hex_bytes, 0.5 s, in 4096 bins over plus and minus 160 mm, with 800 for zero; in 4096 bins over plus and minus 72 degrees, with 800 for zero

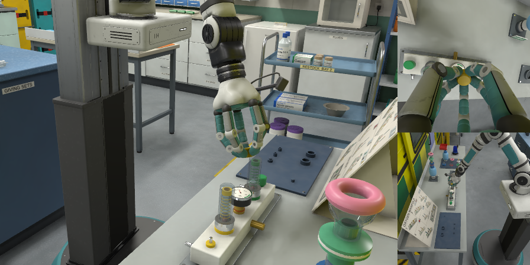R 116 334 740, 24 89 -39, -93 11 -34, 18, tips 0 -17 146, 16 -5 146, 10 14 147, -10 14 146, -16 -5 145. Base. Camera 515, 2 38 93, 100 -4 0

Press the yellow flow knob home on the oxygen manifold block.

B56C559A77815F2787D518007FD8048067FA7FF8007FF7FF7FB7FF8057FB7FB80B800800800
